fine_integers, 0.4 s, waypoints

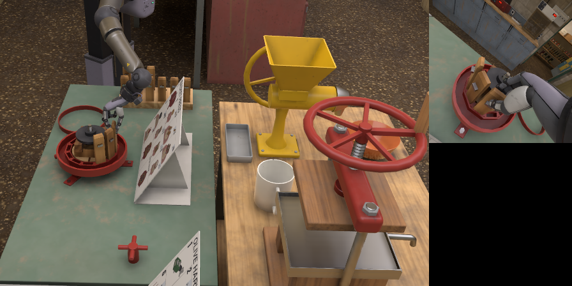R 397 -628 171, 12 -21 -97, -87 -49 0, 10, tips 13 26 105, 20 49 105, 5 49 105, -8 34 54. Base. Camera 1346 -1772 1225, -35 72 -60, 88 47 6
39709,-62790,17062,25884,-15197,3149,997,1270,2627,10464,2024,4858,10519,521,4909,10485,-847,3367,5382,0,0,0

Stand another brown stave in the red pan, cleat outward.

39736,-62758,16936,25898,-15191,3159,1546,1284,2288,10490,2024,5215,10520,521,5266,10485,-848,3368,5374,13,20,1
